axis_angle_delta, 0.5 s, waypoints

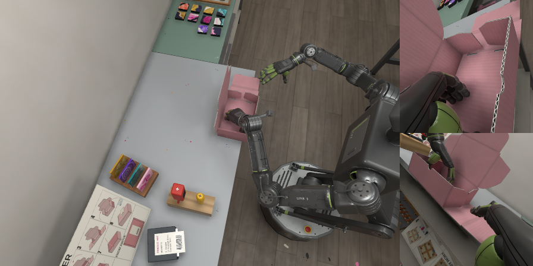R 478 -272 882, 16 39 -91, 67 63 39, 96, tips 14 -31 112, 22 121 117, 4 124 114, -13 124 110, -29 120 89. L 553 18 867, 1 0 -100, -80 60 -1, 60, tips 14 -7 124, 21 -82 125, 4 -84 125, -13 -85 122, -28 -87 109. Base. Camera 433 628 2025, 20 -38 -90, -89 -45 -1

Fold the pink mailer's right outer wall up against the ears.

right position: -1.8 3.2 -9.8; rotation: 0.56 -0.82 0.06 34.6; thumb: 0.0 0.0 0.0; index: -0.1 0.2 -0.4; middle: 0.0 0.0 0.0; ring: 0.0 0.0 0.0; little: 0.0 0.1 0.0
left position: -0.2 0.1 -1.1; rotation: 0.61 0.77 0.18 0.8; gripper: 5.9; thumb: 0.2 -0.3 0.0; index: 0.0 -0.2 0.0; middle: 0.0 -0.1 0.1; ring: 0.0 0.1 0.0; little: 0.0 0.0 0.0
base: 0.0 0.0 0.0
